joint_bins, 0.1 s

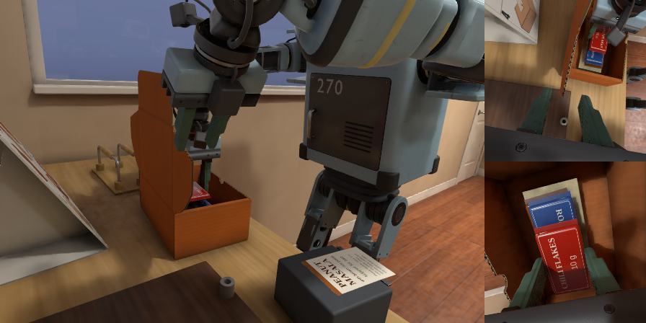R joints 88 6 -97 62 87 -79 -31, 518 -20 83, 0 0 -100, 100 -2 0, 49. L joints 94 26 -79 48 111 -85 -69, 604 183 249, -1 -51 -86, -100 2 0, 36. Torso joints 522. Base. Camera 778 557 346, -53 -79 -29, -84 54 7

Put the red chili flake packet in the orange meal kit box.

128 128 128 127 128 128 127 95 128 128 128 128 128 128 128 83 128 128 128 128
